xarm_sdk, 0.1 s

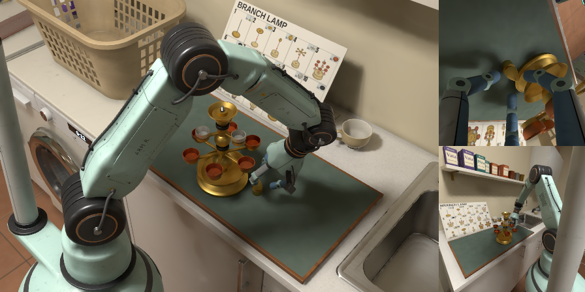R 393 -125 80, -11 43 -90, -23 87 44, 42, tips 0 -29 147, 25 14 147, -25 14 147. Base. Camera -315 -627 1014, 53 49 -69, 68 -73 0
arm.set_servo_cartesian([392.5, -124.7, 79.8, 153.8, -0.1, -165.1])
arm.set_gripper_position(250)
arm.move_thumb(0.0, -29.0, 146.9)
arm.move_index(25.2, 14.2, 146.9)
arm.move_middle(-24.8, 14.4, 146.9)
base.move(0.0, 0.0, 0.0)

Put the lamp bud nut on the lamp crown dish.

arm.set_servo_cartesian([390.3, -126.8, 78.8, 153.8, -0.1, -165.1])
arm.set_gripper_position(251)
arm.move_thumb(0.0, -29.0, 147.1)
arm.move_index(25.2, 14.1, 146.9)
arm.move_middle(-25.1, 14.8, 147.1)
base.move(-0.1, 0.1, 0.0)
